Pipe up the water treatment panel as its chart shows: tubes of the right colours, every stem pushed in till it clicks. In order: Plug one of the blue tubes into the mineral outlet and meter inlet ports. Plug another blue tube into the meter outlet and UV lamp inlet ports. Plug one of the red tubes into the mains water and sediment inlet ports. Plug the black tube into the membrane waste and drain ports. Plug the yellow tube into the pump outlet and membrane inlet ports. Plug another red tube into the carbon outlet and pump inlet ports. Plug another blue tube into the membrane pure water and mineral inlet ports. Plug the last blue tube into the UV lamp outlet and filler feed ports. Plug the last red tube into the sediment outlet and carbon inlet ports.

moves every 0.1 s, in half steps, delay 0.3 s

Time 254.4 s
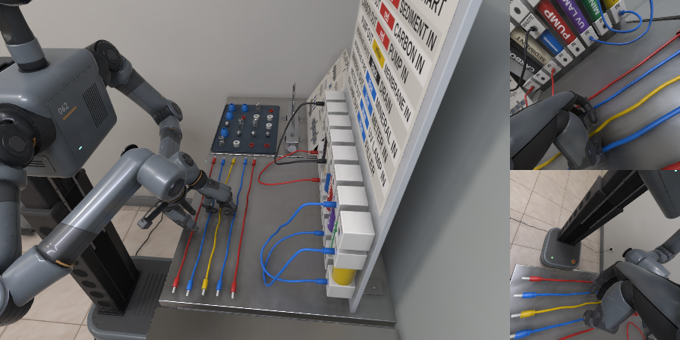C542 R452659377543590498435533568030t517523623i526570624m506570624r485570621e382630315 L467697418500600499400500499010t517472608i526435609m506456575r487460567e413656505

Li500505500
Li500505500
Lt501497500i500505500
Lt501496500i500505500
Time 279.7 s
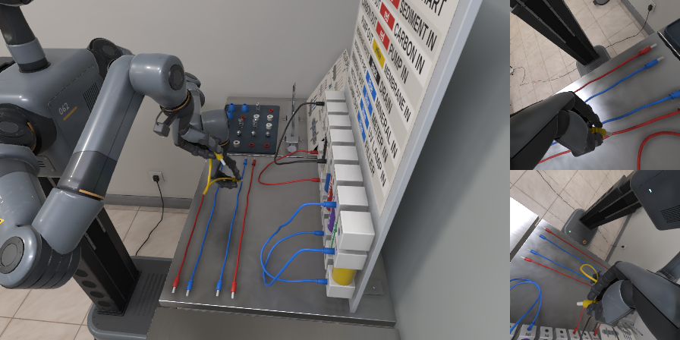C542 R474611390573568509435565540004t515536623i524556625m506557626r487547620e411606319 L479675436566575495575435511004t516463623i525441626m506444624r487449621e432633518

R527526495474456464500 L514498509510550459500t503485495i499513495r500501500
R527526495474456464500 L515498508508550460500t503483494i499514495m500505498
R537524494476462467500 L528496506507546465500t503481493i499515494m500506498
R554520492482470473500 L545496504505536470500t504480493i499516494
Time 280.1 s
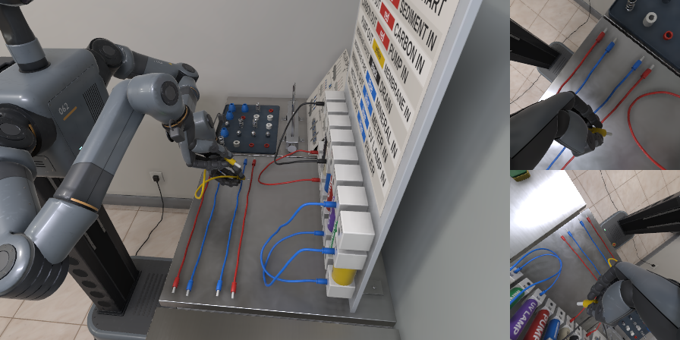C542 R480617390584548525449586504004t515536623i524556625m506557626r487547620e406608316 L482674437580552470548415481004t516464623i524442626m506445624r487450621e429629526

R576512490489480483500 L572500501503522480500t503482494i499515495
R596506489495492494500 L599502496503510492500t504480493i499516494m500506497
R607502489499498498500 L613500491
R610502490 L616498489
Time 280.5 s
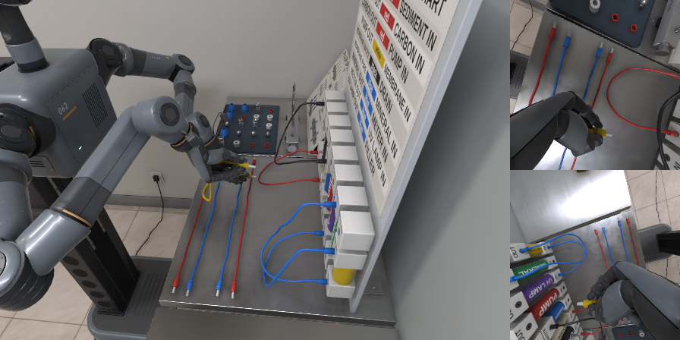C542 R488621389584534542474594476004t515536623i524556625m506557626r487547620e401610314 L488672437578532446514408464004t515464623i524442626m506445625r487451621e426624534

R597502495 L608498487
R580504506 L592500482
R559506519 L568506474499498498500
R543508530 L548510466
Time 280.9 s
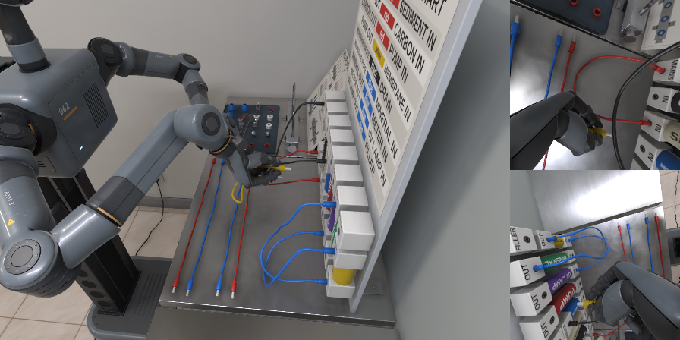C542 R511622387583532545478594472004t515536623i524556625m506557626r487547620e412610320 L511672435576530443508408462004t515464623i524442626m506445625r487451621e433621527

R534512534 L533512460
R529514534 L526512459
R525512530 L522514464
R520508526 L517510468
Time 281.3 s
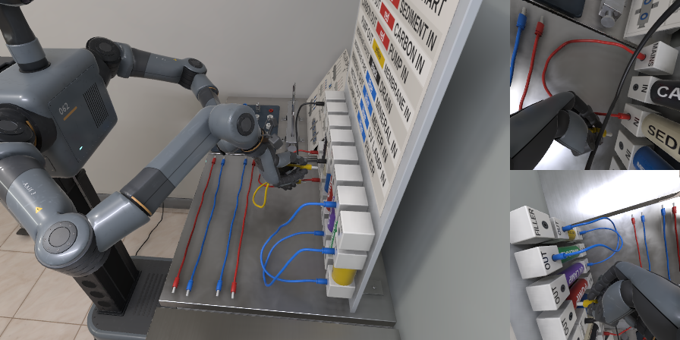C542 R525624391583532545478594473004t515536623i524556625m506557626r487547620e421610329 L527674429577530443508408462004t515463623i524442626m506445625r487451621e440622516

R514504518500500500500 L511508478
R505502509 L505502488t503483494i499515494r500501500
Lt503485495i499513495m500505498
hold
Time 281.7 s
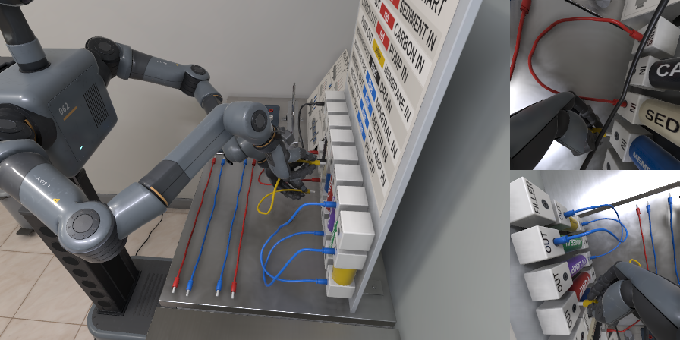C542 R531626397583532545478594473004t515536623i524556625m506557626r487547620e426610336 L533677421577530443508408463004t515464623i524442626m506445625r487451621e443623506

R498500501
L500500500
hold
hold
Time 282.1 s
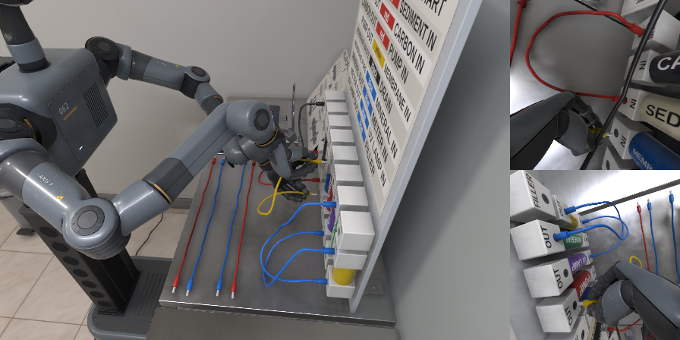C542 R532627398583532545478594473004t515536623i524556625m506557626r487547620e427610337 L533677420577530443508408463004t515464623i524442626m506445625r487452621e444623504

R502502504501500497500 L502500499499498503500
R505504504500500496500 L506500499500496504500
R509508504499500494500 L512500496500496504500
R512508505499500494500 L515502494500496504500
R513506504 L514502497502496504500
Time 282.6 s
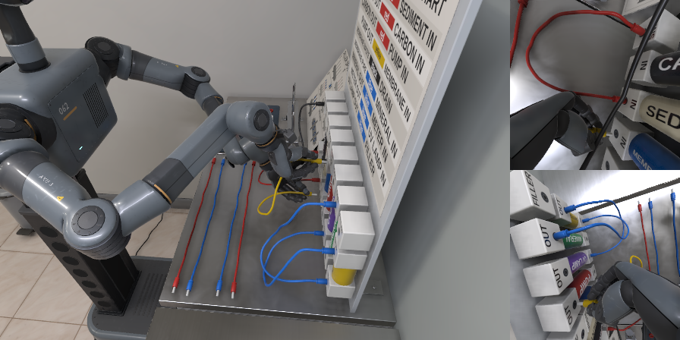C542 R532627399584531545479594473004t515536623i524556625m506557626r487547620e427611337 L534677420577531444510408463004t515464623i524442626m506445625r487452621e444623504

R512504501 L512502496
R509500500 L508500498
R511500499 L509500500
Lt503484495i499514495m500506497
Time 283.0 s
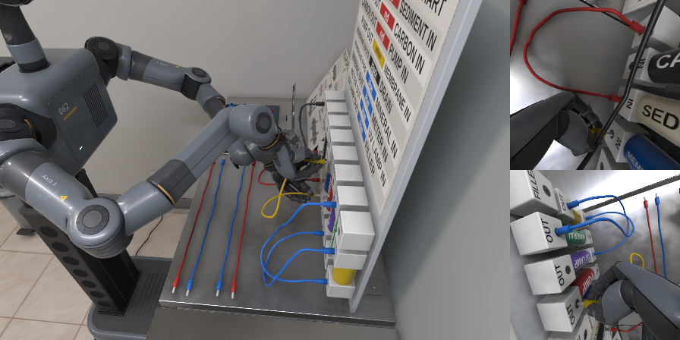C542 R534629400584529545482594472004t515536623i524555625m506557626r487547620e428612338 L537678419578533446513408463004t515464623i524442626m506445625r487452621e445623500

Lt503482494i499515495
L504502498t504480493i499516494m500507497
Lt504479492i499517493
hold
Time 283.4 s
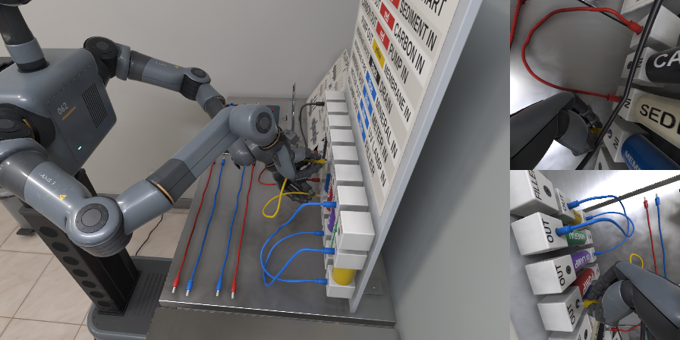C542 R535628400584529545482594472004t515536623i524555625m506557626r487547620e428611338 L537678419578533446513408463004t515464623i524442626m506445625r487452621e446622498

hold
L506502499t505471487i498522491m500510495
L511502499t505469486i498523490
L513502500i498524490
L515502499t506470486m500510495
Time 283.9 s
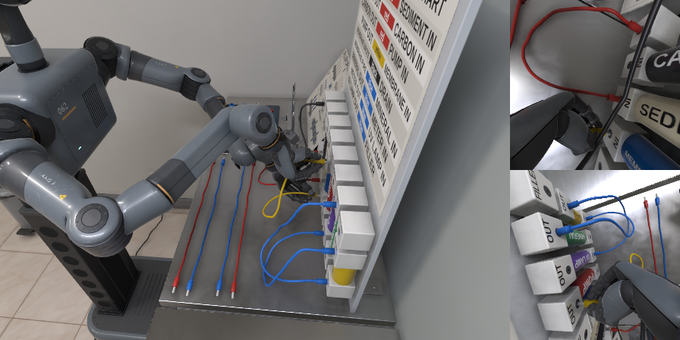C542 R535628400584529545482594472004t515536623i524555625m506557626r487547620e428611338 L537678419578533446513408463003t515463623i524441626m506445625r487452621e446622498

hold
hold
hold
R507504501
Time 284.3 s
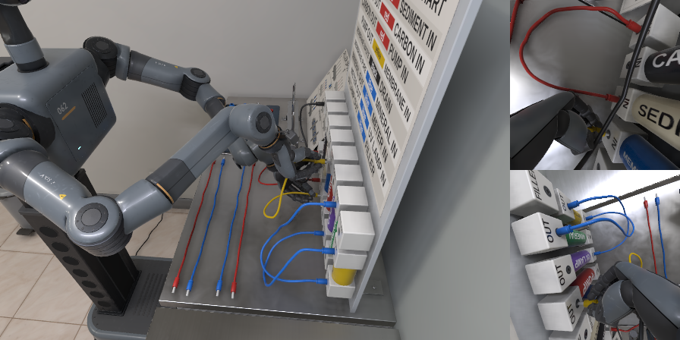C542 R535628400585529545482594472004t515536623i524556625m506557626r487547620e428611339 L538678419578533446514408463001t514461623i525441626m506445625r487452621e446622498

R504502500
R500502500
R497500499
R501500497
R510502497
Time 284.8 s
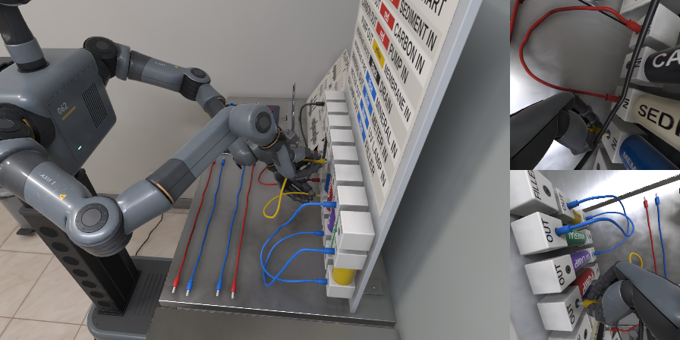C542 R534628400585529545483594472004t515536623i524555625m506557626r487547620e428611338 L538678419578533446514408463001t513461623i525441626m506445625r487452621e446622498

R512502498
R511502499
hold
hold
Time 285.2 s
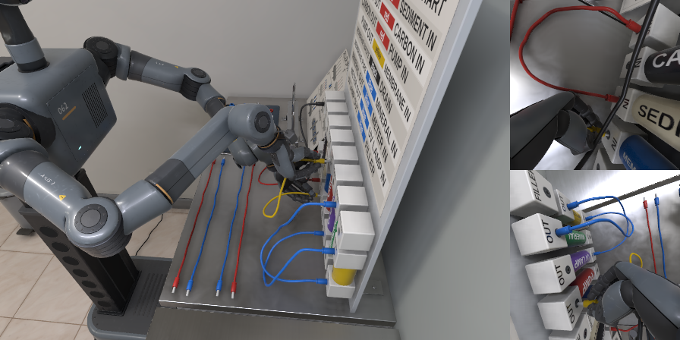C542 R534628400585529545483595472004t515536623i524555625m506557626r487547620e428611338 L538678419578533446514408463001t513461623i525441626m506445625r487452621e446622498

hold
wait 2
R506504499
R508506498
hold
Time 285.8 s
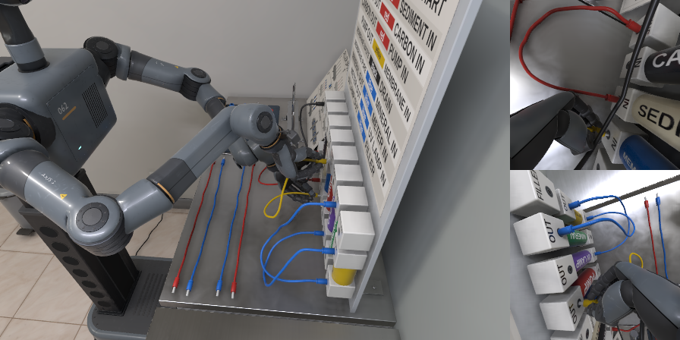C542 R535628400585529545483594472004t515536623i524556625m506557626r487547620e428611339 L538678419578533446514408463001t513461623i525441626m506445625r487452621e446622498

R506504499
hold
Rt504522492i499487495m500490496r500499499
R509504500t505530486i499482492m500488494r500498499
R512504498t506531486i498481492m500487494
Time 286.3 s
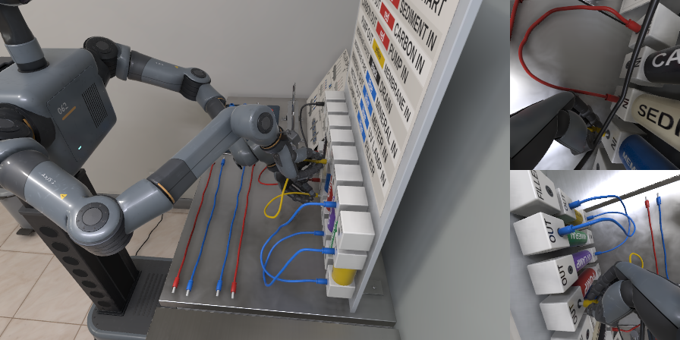C542 R535628399585529545483595472004t515536623i524555625m506557626r487547620e428611339 L539678419578533446514408463001t513461623i525441626m506445625r487452621e446622497

R515502499
R515502499t507531486
hold
R509502500
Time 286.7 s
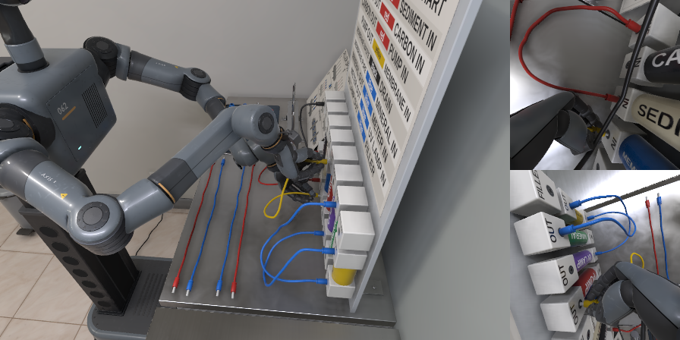C542 R536628399585529545483595472004t514536623i524555625m506557626r488545619e428611339 L539678419578533446514408463001t513461623i525441626m506445625r487452621e446622497

hold
hold
L512500496
L516500496
L522500495
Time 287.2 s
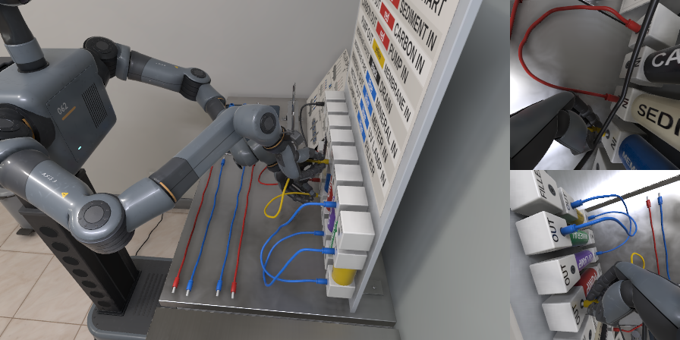C542 R537628399585529545482594472003t514536623i524555625m506558626r488545619e429611340 L539678419578533446514408463001t513461623i525441626m506445625r487452621e446622497

L529500494
L531500495
Rt507531485i498480491m500485493r500499500 L534500496
L532500497
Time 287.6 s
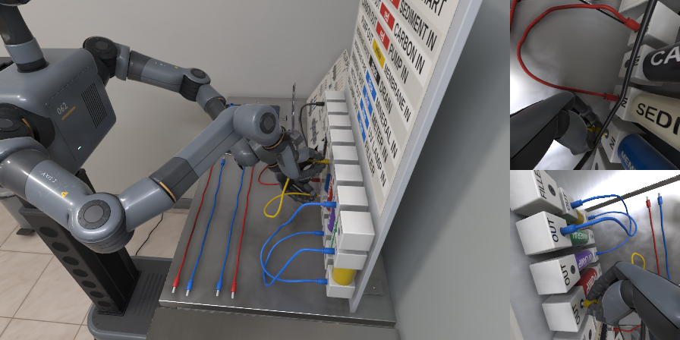C542 R537628399585529545483594472004t514536623i524555625m506558626r488545619e429611340 L539678419577534446514408463001t513461622i525441626m506445625r487452621e446622496

hold
hold
L528504497
L529506496
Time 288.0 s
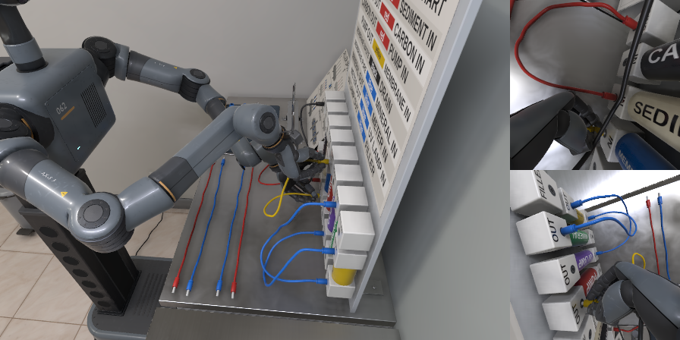C542 R537628399585529545483594472003t514537623i524555625m506558626r488545619e429611340 L540678418577534446514408463000t511460622i525441626m506445625r487452621e446622494

L529504499
L526504502
L526502502
L527498504
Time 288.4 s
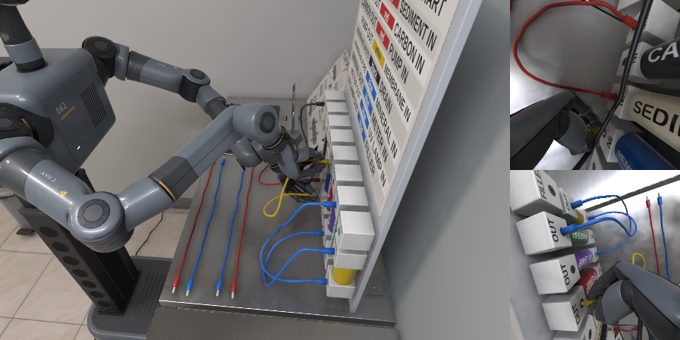C542 R537628399585529545483594472003t515537623i524555625m506558626r488544619e429611340 L541679418577534446514408463000t510460622i525441626m506446625r487452621e447622494

L526496502
L525494500
L526494498
L525496496
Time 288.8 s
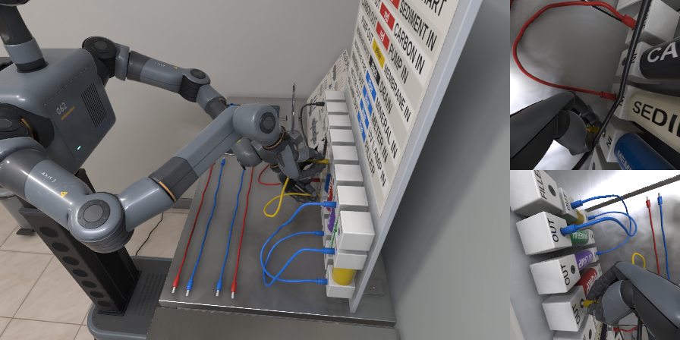C542 R537628399585529545483595472003t515537623i524555625m506558626r488544619e429611340 L541678418577534446514408463000t510460622i525441626m506446625r487452621e447622494

L524498494
L521502493
L522502495
L522500500
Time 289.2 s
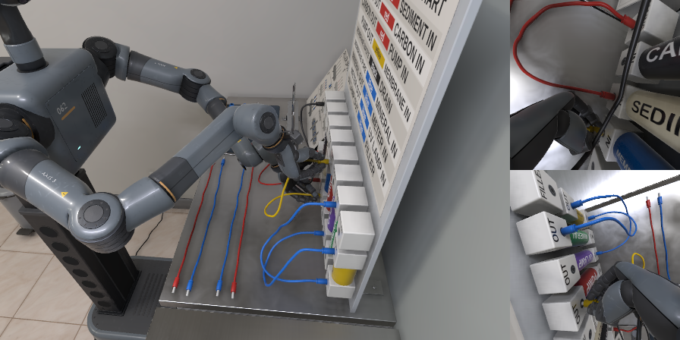C542 R537628399585529545483594472003t515537623i524555625m506558626r488544619e429611340 L541678418577534447515408463000t511459622i525441626m506446625r487452621e447622494

hold
hold
R513506500
R518506500 L518500500
R525506500 L513500500
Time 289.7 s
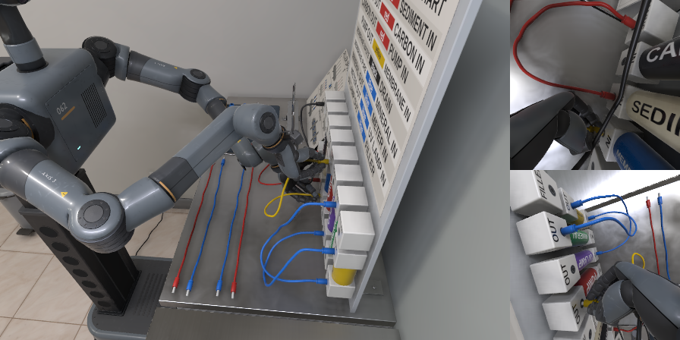C542 R537628399585529545483595472003t515537623i524555625m506558626r488544619e429611340 L541678418577534447515408463000t511460622i525441626m506446625r487452621e447622494

R531506499 L506500499
R533506499
R529504503 L504502500
hold
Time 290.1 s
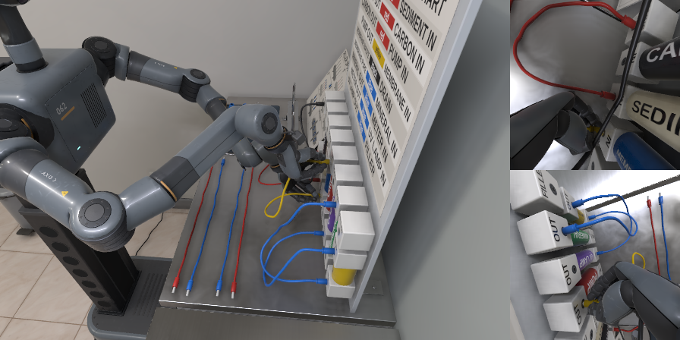C542 R538628399585529545482595472003t514537623i524555625m506558626r488544619e429611341 L541678418578534447514408463000t511459622i525441626m506446625r487452621e447622494

Li498527489m500511495r500501500
R526506502 L505502502
hold
Lt509471486m500511494
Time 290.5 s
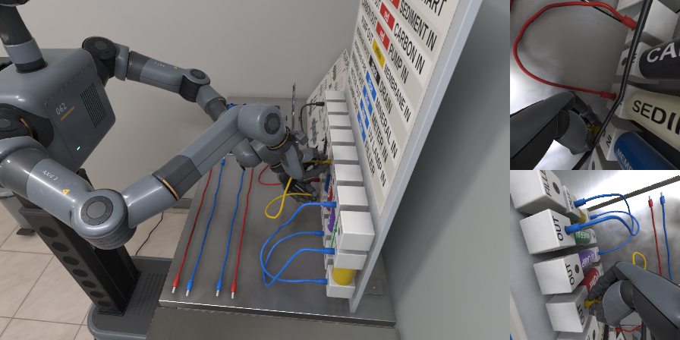C542 R539628399584529545482594472002t512538622i524554625m506559627r488544619e430610342 L541678418578533447514408463000t512459622i525440627m506446625r487452621e447622494

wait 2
R522506504
R517504502 L504502500
R508504503 L503502501
R501502502 L501500502
R498502501 L498500501
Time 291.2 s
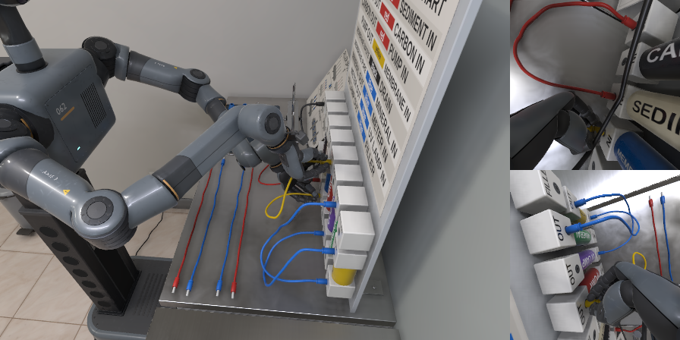C542 R539628399585529545482594472002t512538622i524554625m506559627r488545619e430610342 L541678418578533447514408463000t512460622i525440627m506446625r487453621e447622494

R496502502
R495500503
hold
hold
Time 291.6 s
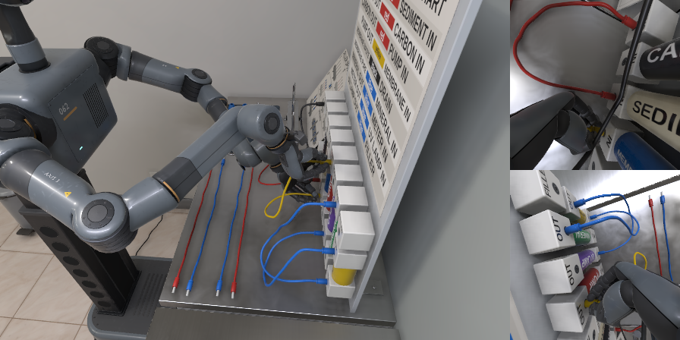C542 R539628399585529545483595473002t512538622i524554625m506559627r488545619e429610340 L541678418578533447514408463000t512460622i525441627m506446625r487453621e446622495

R498498501500500500500 B500500500
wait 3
Rt508528487i499483492m500486493
Rt506515494i500494496m500493495r499509501
Rt505496500i501511501m500505498r499516502
Rt503486501i501514500m500508499r498518502
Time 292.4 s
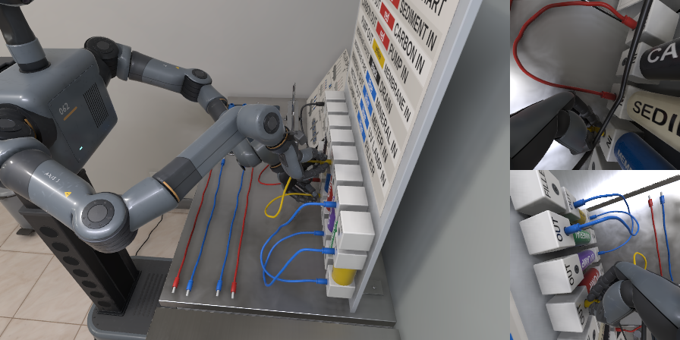C542 R539628399585529544482595472002t513538622i524554625m506559627r488545619e429610340 L541678418578533447514408463000t511460622i525441627m506447625r487453621e446622495

Rt503485502i501514500m500509499r499513500
Rm500507498r499513499
Rt501496500i500503500m500503499r499509500
Rr500504501
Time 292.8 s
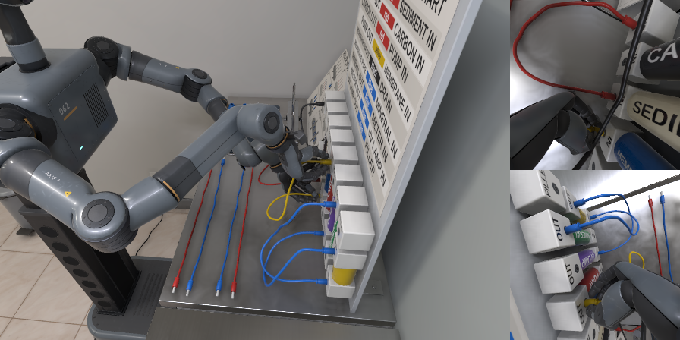C542 R539628399585529545483595472019t516530623i525565625m506566626r486561621e429610340 L541678418578533447514408463000t511460622i525441627m506447625r487453621e446622495

Rt500501500i500499500
Rm500499500
Rr500499500
hold
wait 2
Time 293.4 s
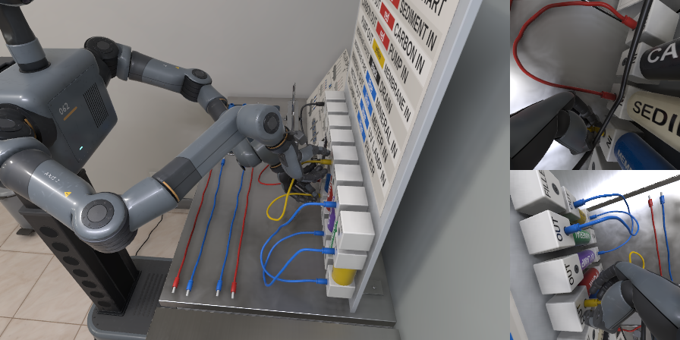C542 R539628399585529545483595473029t517524624i526570625m506570625r485570621e429610340 L541678418578533447514408463000t511460622i525441627m506447625r487453621e446622495

hold
hold
R496498502
R494496501
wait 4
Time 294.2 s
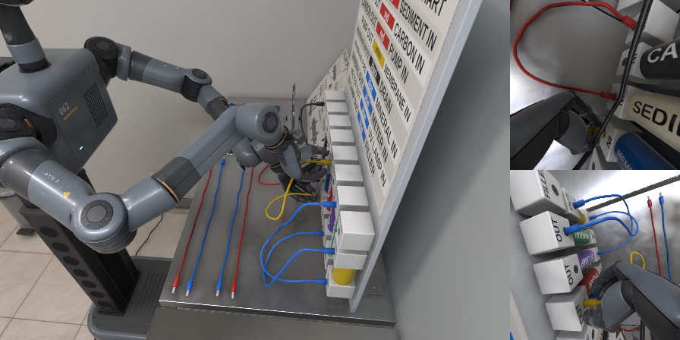C542 R538628399585529545483595472029t517524624i526570625m506569625r485570621e429610340 L541678418578533447514408463000t511460622i525441627m506447625r487453621e446622495

Lt509472487i498523490r500499500
L500500500t507483493i499516493m500503497r499494500
Lt505501499i500502497m500492500r499484502
Lt504511501i501491499m500486501r499484500
L501500502t504512501m500488500r499488500
Lt504510501i501494499m500495499r500495499
Lt503507501i500500499
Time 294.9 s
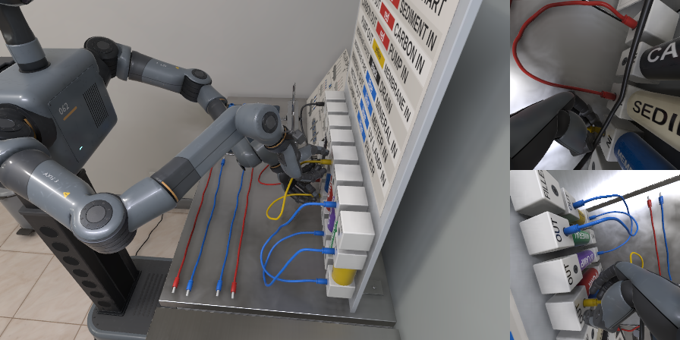C542 R538628399585529545483595472029t517524624i526570625m506569625r485570621e429610340 L541678418578533447514408463005t513463622i525440625m506442625r486442622e446622495

Lt503505501
L495498498
L488500499
L480500501t500501500
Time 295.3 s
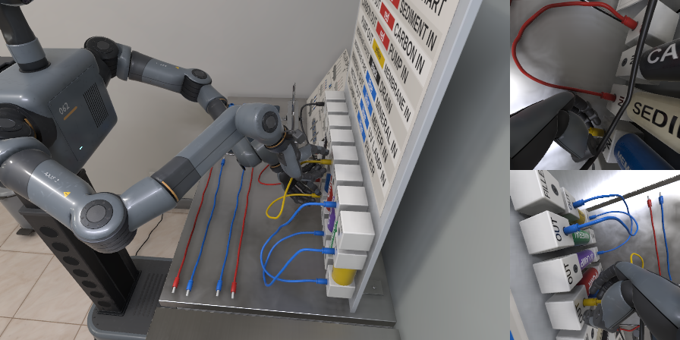C542 R538628399585529545483595472029t517524624i526570625m506569625r485570621e429610340 L541678418578533446514408463022t517473623i525434624m506434624r486434621e446622495

L476500501t499499500
R498498501 L474500502
L474500502t499498500
L480500501t499498500
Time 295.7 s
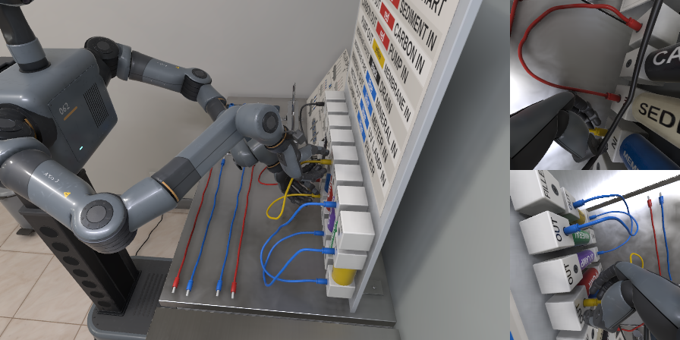C542 R538628399585529545483595472029t517524624i526570625m506569625r485570621e429610340 L538678419578533446514408463025t519476624i525434624m506434624r486434621e446622497

L489500501t498498500
L495500498
hold
hold
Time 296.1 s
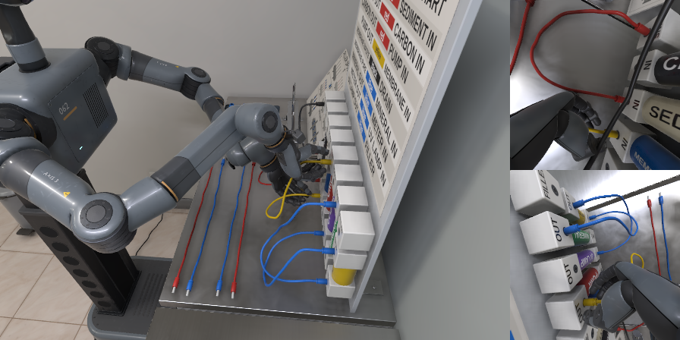C542 R538627399585529545483595472029t517524624i526570625m506569625r485570621e429610340 L533678419578533446514408463022t518473624i525434624m506434624r486434621e445623501

hold
Lt500497499m500501500r500503500
Lt500494499i500503500m500505500r501506500
Lt500495500
Li500503500m500505500r501506500
Lt500497500i500504500m500505500r501506500
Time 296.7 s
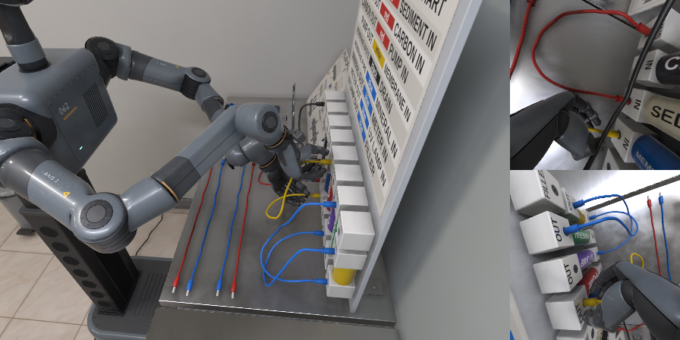C542 R538627399585529545483595472029t517524624i526570625m506569625r485570621e429610340 L533678419578533446514408463020t516471624i525434624m506434624r486435621e445623502

Lt500496500m500505500r501506500
Lt500496500i500504500m500505500r501506499
Lt500497500i500504500m500505500r501506499
Lt500496500i500504500m500505500r501506500
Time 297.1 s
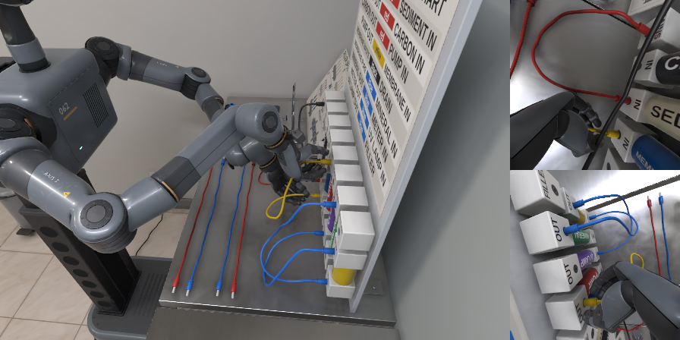C542 R538627399585529545483595472029t517524624i526570625m506569625r485570621e429610340 L533678419578533446514408463009t517466623i525438624m506441624r487443622e445623502

Lt500496500i500504500m500505500
Lt500495500i500505500m500505500
Lt500495500i499506500m500504500
Lt500493499i499507499
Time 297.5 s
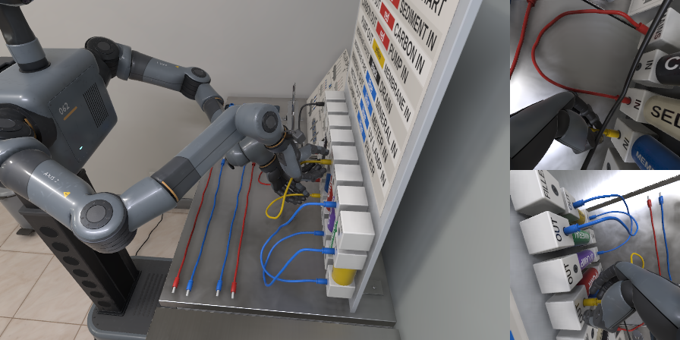C542 R538627399585529545483595472029t517524624i526570625m506569625r485570621e429610340 L533678419578533446514408463001t517462623i524442625m506446625r487449621e445623502

Lt501492498
Lt502479492i499513495m500508496
L502500499t504468485i498520491m500511494
Lt505463481i498523489m500512493
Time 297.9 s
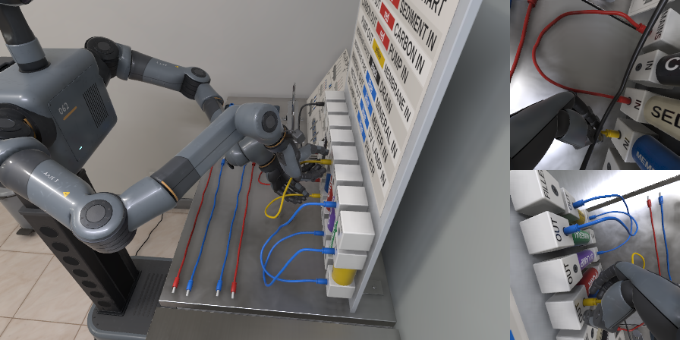C542 R538627399585529545483595472029t517524624i526570625m506569625r485570621e429610340 L533678419578533446513408463000t516461625i524444626m506450626r487452621e444623502

Lt505464482
hold
hold
hold
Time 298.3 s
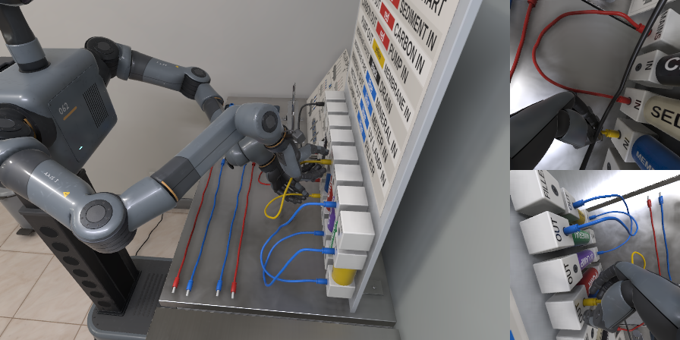C542 R538627399585529545483595472029t517524624i526570625m506569625r485570621e429610340 L533678419578533446513408463000t516459624i524444626m506453625r487453621e444623502

L504500500
L508500498
L512500498
L520500499
L526500498
L529500499
L529500499m500509495
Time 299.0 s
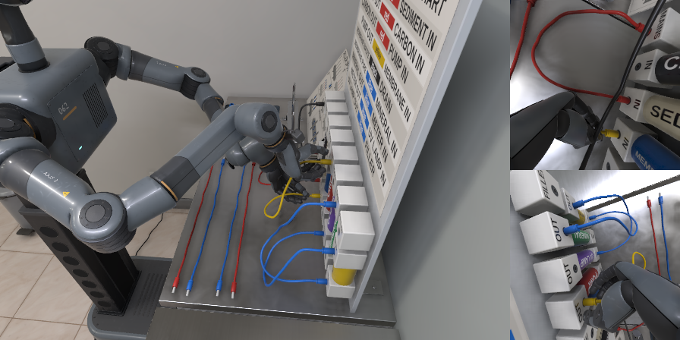C542 R538627399585529545483595472029t517524624i526570625m506569625r485570621e429610340 L533678419578533446514408463000t516459624i524444626m506453624r487453621e445623501

L530500498
hold
hold
Rr500500499
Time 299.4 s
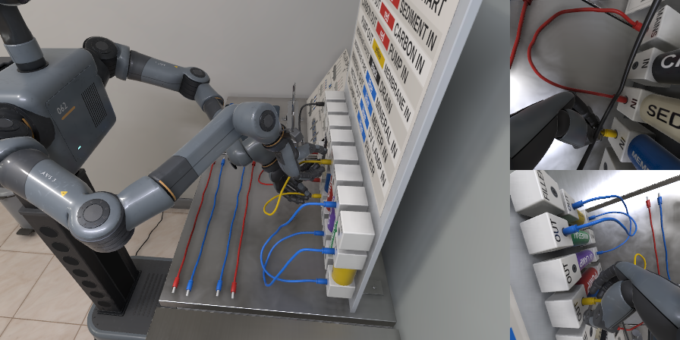C542 R537627399585528545483595472029t517524624i526570625m506569625r485570621e429610340 L535678419577533446514408463000t515459624i524444626m506453624r487453621e445623499

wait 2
L524500499
L520500499
L513502500
Rr500500501 L507502501
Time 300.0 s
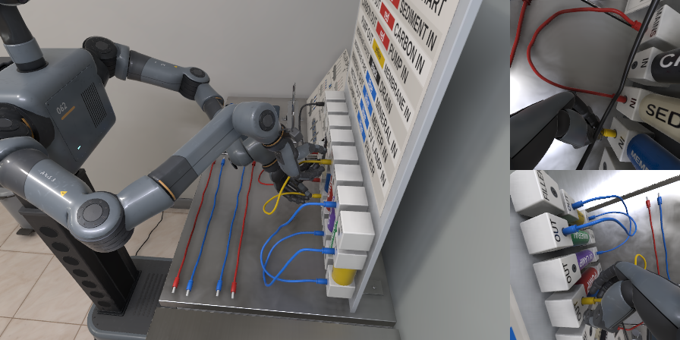C542 R537627399585528545483595472029t517524624i526570625m506569625r485570620e429610340 L535678419577534446514408463000t515458624i524444626m506452625r487453621e445623499

L504502500
L504502500
L504500500
hold
